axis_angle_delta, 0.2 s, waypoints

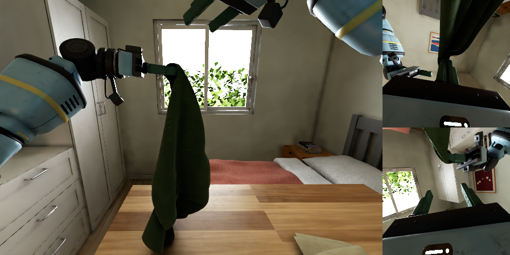R 614 -26 677, 68 65 -35, -70 71 -3, 70. L 666 49 579, 22 -97 -10, 98 22 0, 3. Base. Head 0 15. Camera 212 0 549, 97 0 -26, 0 -100 0

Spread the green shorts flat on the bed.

right position: -1.0 -1.2 0.6
left position: -0.2 0.1 0.2; rotation: -0.31 0.94 0.10 2.4; gripper: 0.0
base: 0.0 0.0 0.0
